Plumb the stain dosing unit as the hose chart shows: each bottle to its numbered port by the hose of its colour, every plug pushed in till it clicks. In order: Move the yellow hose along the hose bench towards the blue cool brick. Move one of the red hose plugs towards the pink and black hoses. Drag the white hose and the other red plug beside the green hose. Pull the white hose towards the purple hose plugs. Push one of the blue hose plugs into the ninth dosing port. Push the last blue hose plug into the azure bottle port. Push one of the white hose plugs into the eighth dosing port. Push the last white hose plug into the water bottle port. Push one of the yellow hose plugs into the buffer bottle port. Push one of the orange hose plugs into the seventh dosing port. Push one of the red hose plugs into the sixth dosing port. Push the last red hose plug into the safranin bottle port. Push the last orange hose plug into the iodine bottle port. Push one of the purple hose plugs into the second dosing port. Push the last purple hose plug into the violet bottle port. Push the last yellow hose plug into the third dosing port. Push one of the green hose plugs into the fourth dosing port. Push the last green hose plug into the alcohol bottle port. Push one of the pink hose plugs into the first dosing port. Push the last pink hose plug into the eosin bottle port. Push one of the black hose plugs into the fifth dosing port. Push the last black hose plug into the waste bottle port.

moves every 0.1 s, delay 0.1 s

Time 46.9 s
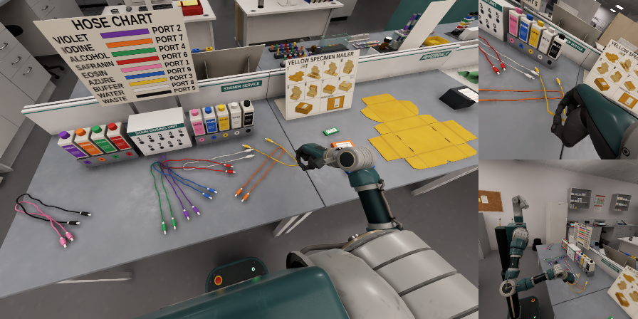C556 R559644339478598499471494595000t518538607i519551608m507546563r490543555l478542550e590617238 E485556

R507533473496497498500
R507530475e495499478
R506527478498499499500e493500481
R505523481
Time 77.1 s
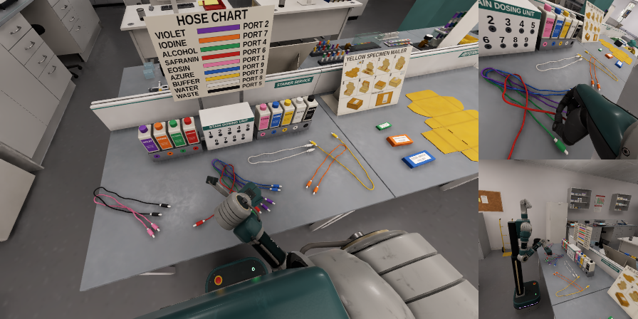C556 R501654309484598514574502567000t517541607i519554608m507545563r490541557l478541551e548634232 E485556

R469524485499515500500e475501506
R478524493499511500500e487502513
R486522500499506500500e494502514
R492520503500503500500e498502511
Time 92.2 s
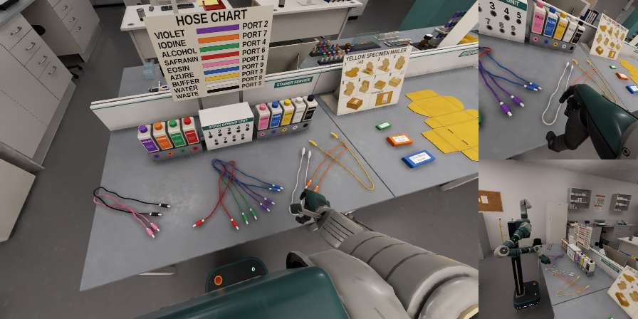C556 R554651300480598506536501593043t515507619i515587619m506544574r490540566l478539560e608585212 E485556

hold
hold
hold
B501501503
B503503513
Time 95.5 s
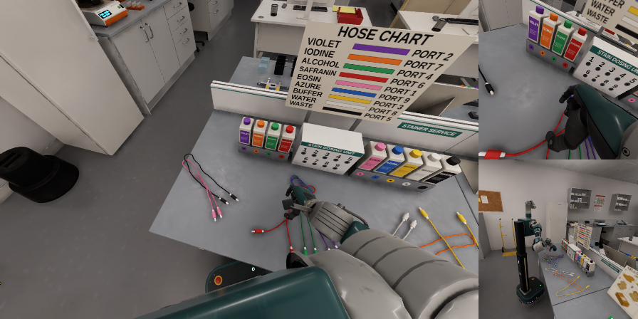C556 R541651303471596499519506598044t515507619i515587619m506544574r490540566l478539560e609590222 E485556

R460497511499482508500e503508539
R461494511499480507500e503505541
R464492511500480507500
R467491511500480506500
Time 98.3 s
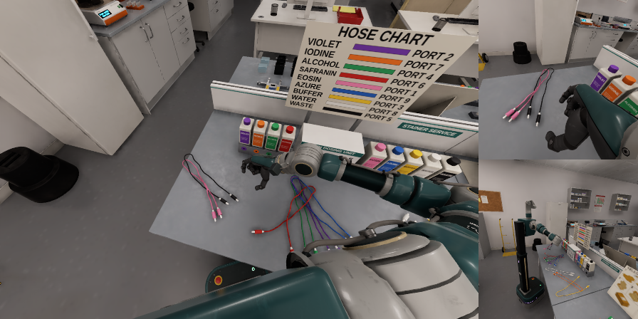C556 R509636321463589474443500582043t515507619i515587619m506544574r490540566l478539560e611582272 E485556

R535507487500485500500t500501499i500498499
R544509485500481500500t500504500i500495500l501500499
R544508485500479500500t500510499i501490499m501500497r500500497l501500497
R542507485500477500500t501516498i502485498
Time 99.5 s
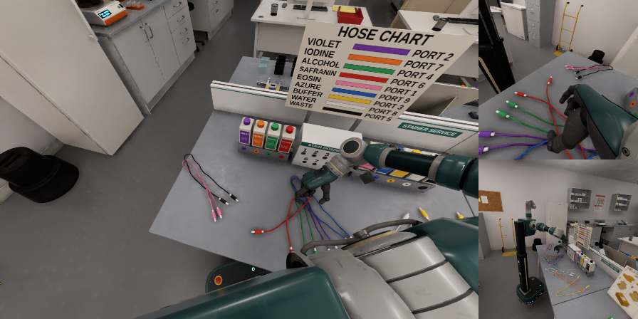C556 R565646302502590456400501496040t515509617i515585617m506544574r490540566l479539559e618557269 E485556

R553510479500469499500
R555510478500469499500
R556510478500470498500
R553511479500472498500
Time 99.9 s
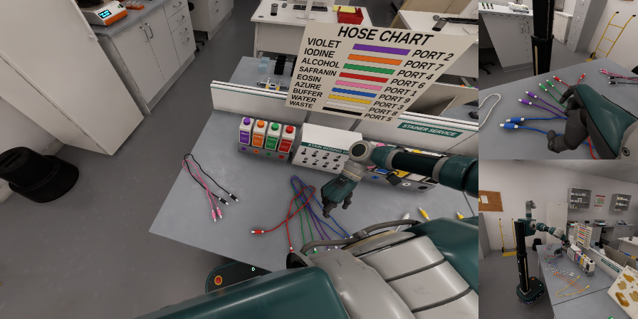C556 R587650294520590461410501455040t515509617i515585617m506544574r490540566l479539560e618557269 E485556

R542514483500478499500
R529515488500486499500
R514511493500493499500
R504504498500497499500
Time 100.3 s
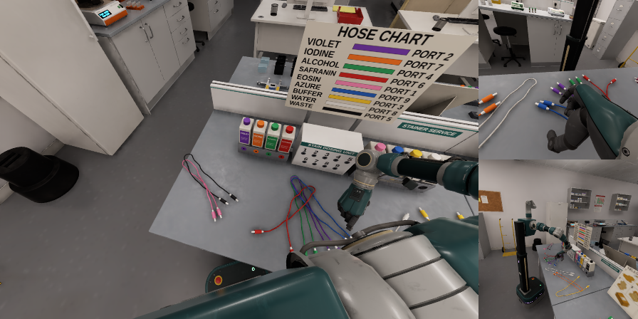C556 R603656289530589467425501434040t515509617i515585617m506544574r490540566l479539560e618556269 E485556

hold
R499500499
hold
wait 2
R507504486
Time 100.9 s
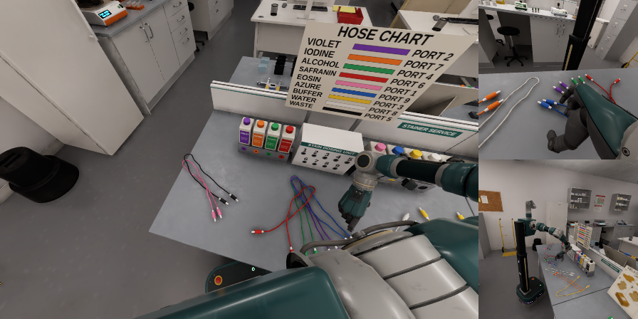C556 R604657289531589468426502433040t515509617i515585617m506544574r490540566l479539560e618557269 E485556

R515509473500499500500
R520512465
R519513468500499499500
R514515475500499499500
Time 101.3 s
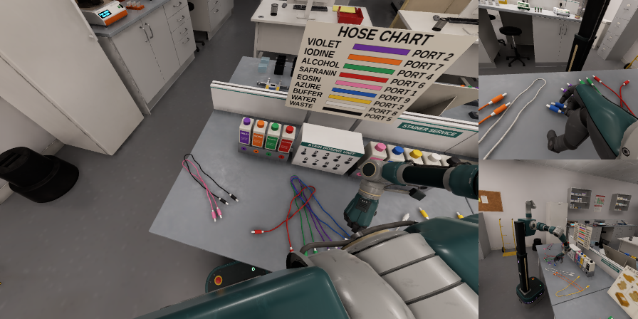C556 R609660280532589468427502432040t515509617i515585617m506544574r490540566l479539560e618553269 E485556

R508516483
R504516491
R501515497
R498510503
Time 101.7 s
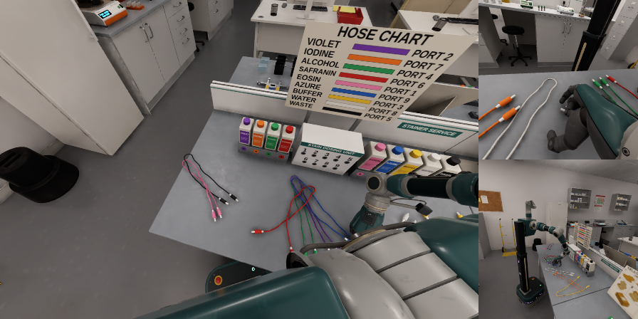C556 R614666273533589468427502432040t515509617i515585617m506544574r490540566l479539560e618555268 E485556

R497504507
R500501508
R504500507
R507500507
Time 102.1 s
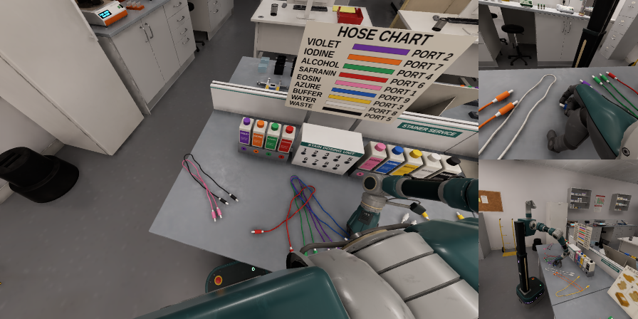C556 R613669275532589468427502432040t515509617i515585617m506544574r490540566l479539560e618560267 E485556

R508500507
R507500507i500499500
R506499506
R505493505
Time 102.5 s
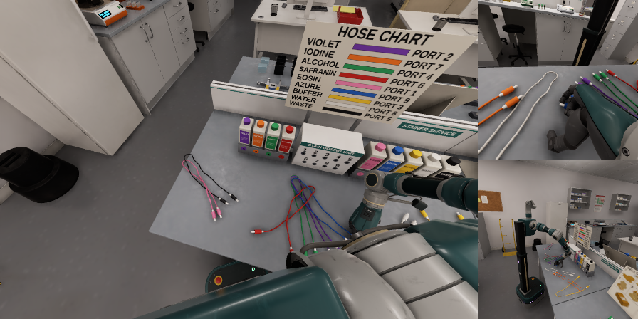C556 R617669278532589468427502432040t515509617i515586617m506544574r490540566l479539560e618562267 E485556

R502486503
R495481505
R487480507
R479482512
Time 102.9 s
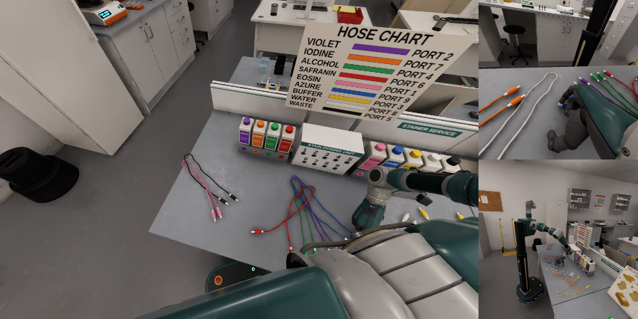C556 R617665280533589468427502431040t515509617i515585617m506544574r490540566l479539560e618558268 E485556

R474484515
R472486517
R475488515
R484493509
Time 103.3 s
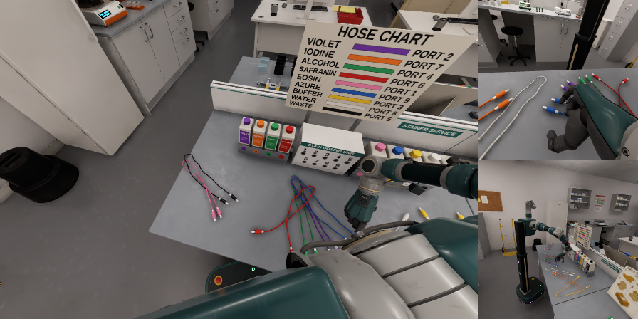C556 R608658286533589468427502431040t515509617i515585617m506544574r490540566l479539560e618556269 E485556

R493497503
hold
hold
hold
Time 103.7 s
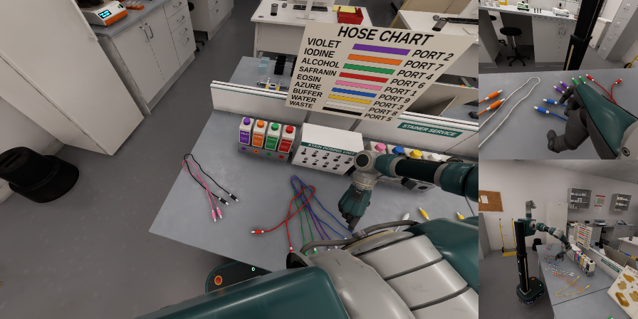C556 R604656289533589468427502431040t515509617i515585617m506544574r490540566l479539560e618558269 E485556

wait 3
Re501507495
hold
Re501512492
Re501515490
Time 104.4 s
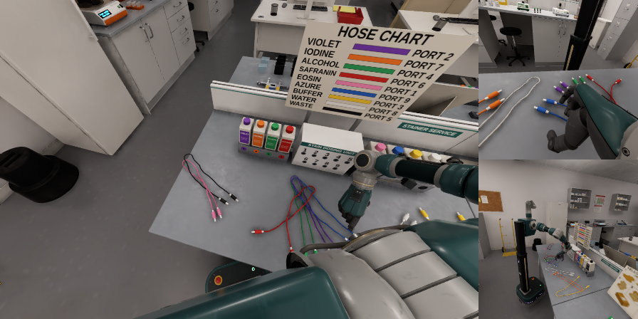C556 R604656289533589468427502431040t515509617i515585617m506544574r490540566l479539560e618559268 E485556

Re501519486
Re501523482
Re499529480
Re497533477
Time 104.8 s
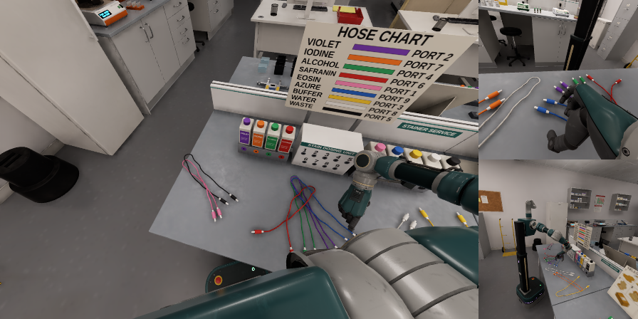C556 R604656289532589468427502431040t515509617i515585617m506544574r490540566l479539560e618565263 E485556

Re494535478
Re494528484
hold
hold
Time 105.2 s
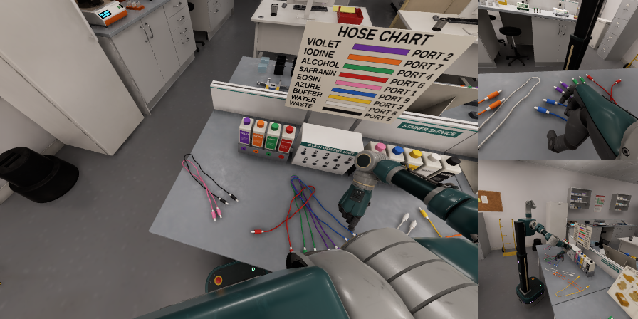C556 R604656289532589468427502432040t515509617i515585617m506544574r490540566l479539560e617578254 E485556

hold
R507507490500498500500e503491501
R515516481500497500500e504488499
R517520479500497500500
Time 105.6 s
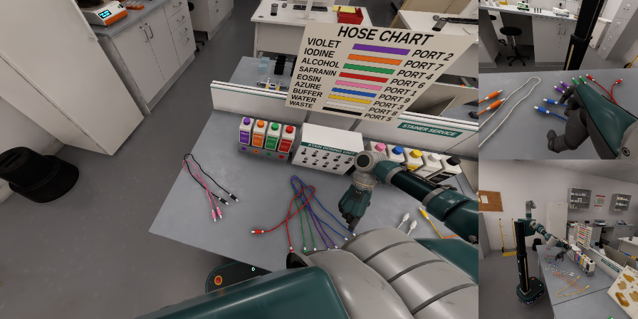C556 R605657288533589468428502431040t515509617i515585617m506544574r490540566l479539560e617577254 E485556

R513519484
R507517491500499500500
R502516496
R498513498
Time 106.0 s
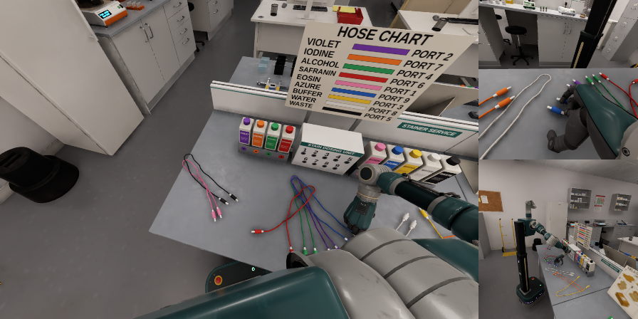C556 R611665282534589469430502429040t515509617i515585617m506544574r490540566l479539560e617577252 E485556

R496510496
R494505494
R492502492
R492502490
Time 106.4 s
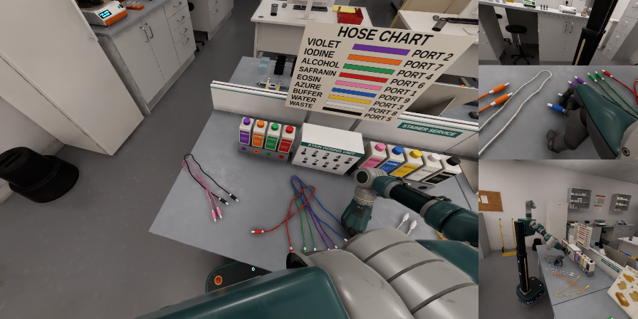C556 R610669281534589469430502429040t515509617i516584617m506544574r490540566l479539560e616580252 E485556

R492502490i499502501
R494502493i499503501
Rt499500499
Ri498503500
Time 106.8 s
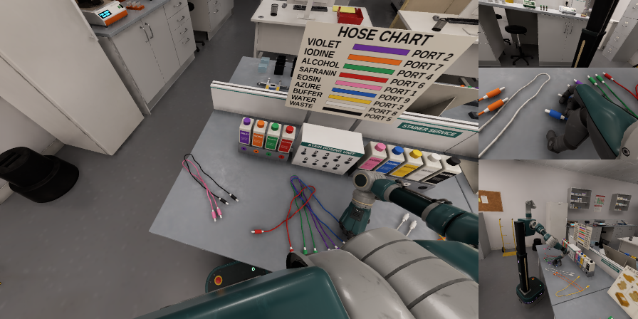C556 R608669278534589469430501429040t515508617i516583617m506544574r490540566l479539560e617579250 E485556

hold
Rt500503497i498500496
R499502498t501509490i500493490
R499503498t502512491i501489491
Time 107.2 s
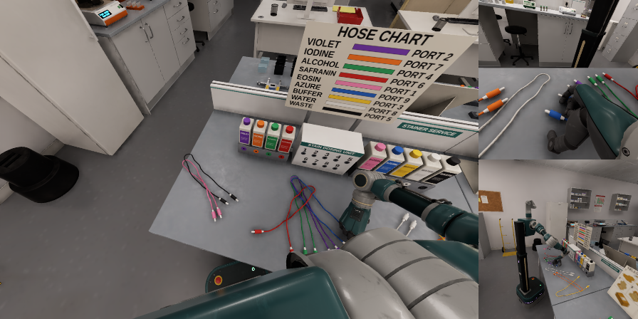C556 R608669278533589468430501429039t515509615i515583616m506544574r490540566l479539560e617579250 E485556

R500504498t502511494i502489495
R500504499t501509498i501491499
R500503499t501508500
R500502499t501503500i500499500
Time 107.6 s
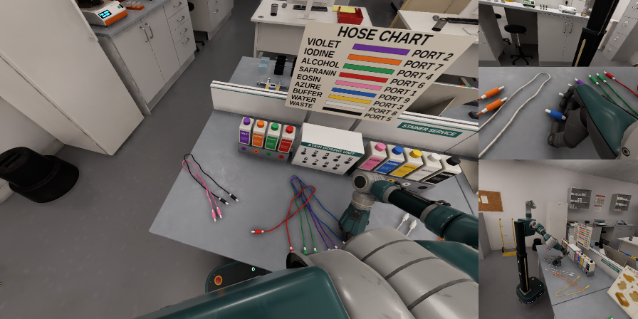C556 R608671277534589469430501429019t516523606i517570608m506544574r490540566l479539560e616580250 E485556

Rt500501499i501494498m500500498r500500499l500500499
R499500499t500496500i500498500m500499500r500500501l500501500
Rt500501500i500499500l501500500
Rt501506498i501495498m500500499r500500499l500500499
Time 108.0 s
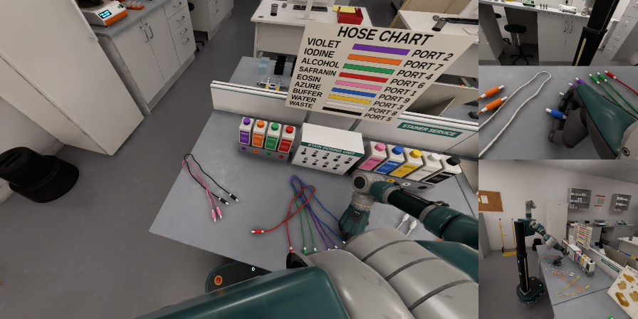C556 R608672277534589469430502429013t517526606i518565607m506544573r490540565l479539559e616581250 E485556

Rt500501500i500500501m500501500r499500500l500500501
Rt500502499i500498499r500500499l500501500
R499502500t500499501i499503501r500500501l500500501
R499503500
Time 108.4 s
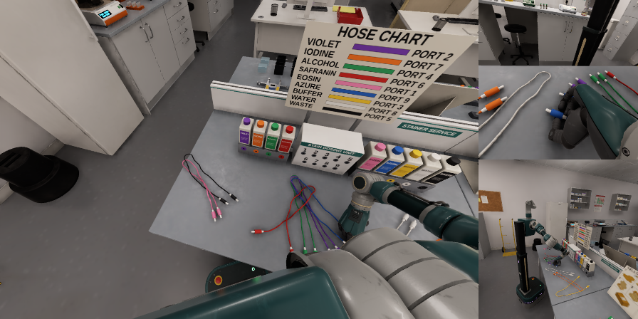C556 R608672277534589469430502429011t517528606i518564607m506544574r490540566l479539560e616581250 E485556

R499503499t500499501
hold
Ri500502502
hold
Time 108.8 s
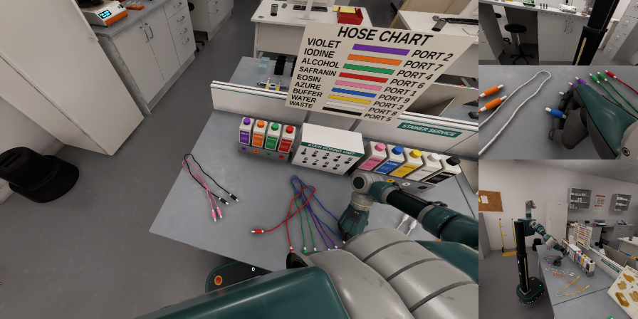C556 R608672278534589469430502429011t518529606i518565606m506544574r490540566l478539560e616582250 E485556

Ri499503502
Rt499499501i499503502
hold
Rt499498501
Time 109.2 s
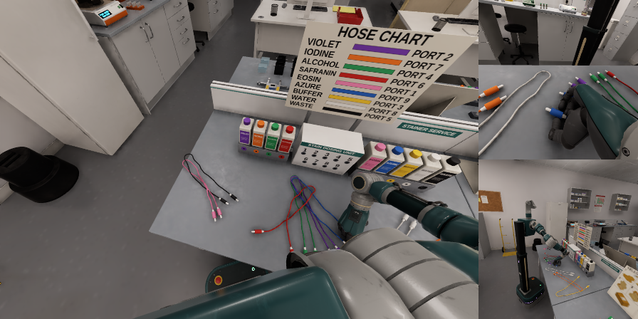C556 R608672278534589469430502429011t518529606i518565607m506544574r490540566l478539560e616582250 E485556

Ri499504503
Rt500501501i500500502
Rt500504500i500497501
Rt500504500i500496501
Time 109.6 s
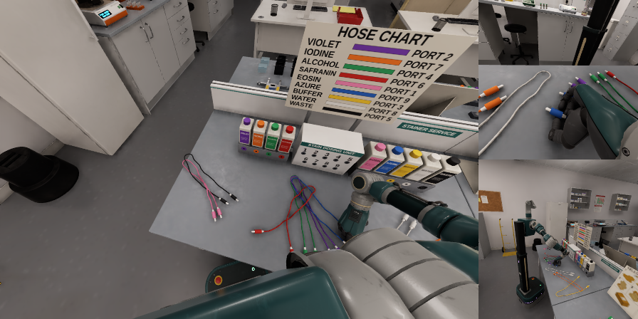C556 R608672278534589469430502429011t518528606i518565607m506544574r490540566l478539560e616582250 E485556

Rt500504500i500496500
Ri500496500
Rt499502500i500496501
Rt499502500i500496501
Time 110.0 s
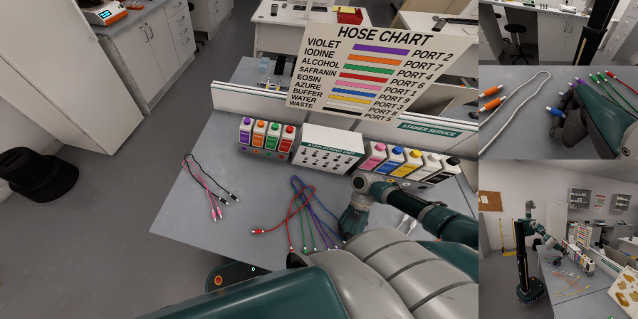C556 R608672278534589469430502429005t518533606i518560607m506544574r490540566l478539560e616582250 E485556

R500502499t499502499i500498499r500500499l501500499
Rt501508496i502492496m500500497r500500497l501500497
Rt502514492i503487492
R499501499t502516492i503485492m500500497r500500497l501500497
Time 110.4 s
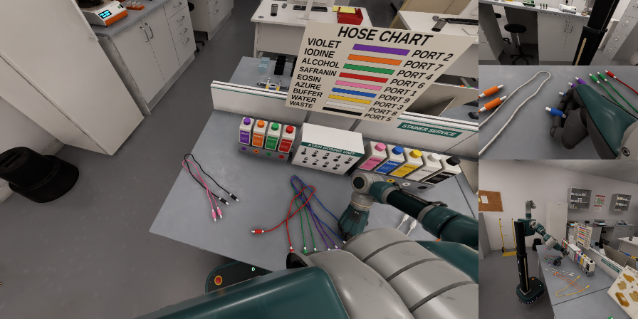C556 R608672278534589469430502429002t518534606i519558606m507544573r490540565l479539559e616582250 E485556

R499496499m500500497r500500497l501500497
R499491499m500500497r500500497
R500483499t501514493i502488493m500500497r500500497l500500498
R500477499t501509496i502491496m500500497r500500497l500500498
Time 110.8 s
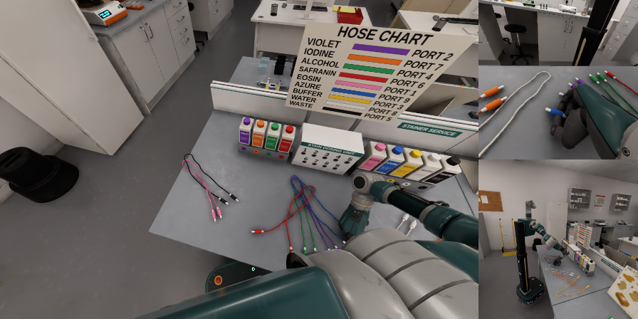C556 R608671277534589469430502429001t518535605i519557607m507544569r490540561l479539555e616580250 E485556

R500472499t501506497i499494497m500500497l500500498
R499472499m500500497r500501497l500501498
R499481499m500500497
R499492499t502509496i501492496l500501499
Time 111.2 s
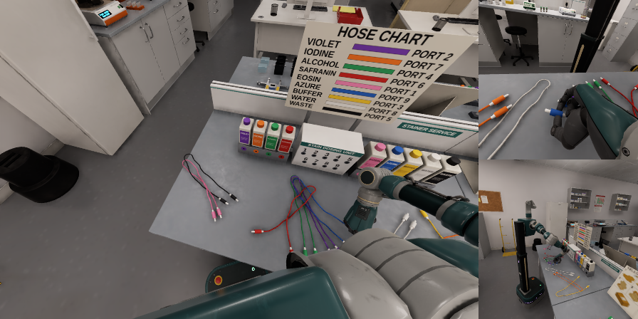C556 R608661277534589469430502429001t517534606i519558607m507544565r490540558l479540553e619572249 E485556

Rt501507497i501494497m500501498r499501499l500501499
hold
Rr500502499l500501499
hold
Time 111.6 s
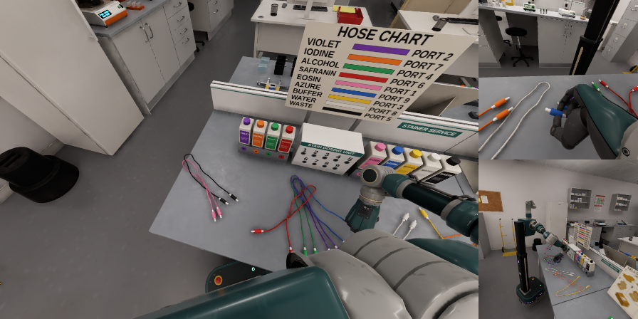C556 R608659277534589469430502429002t518534606i519558607m507545563r490541556l478541551e619571248 E485556

hold
B499497500
B496490499
B493479499
B490469499
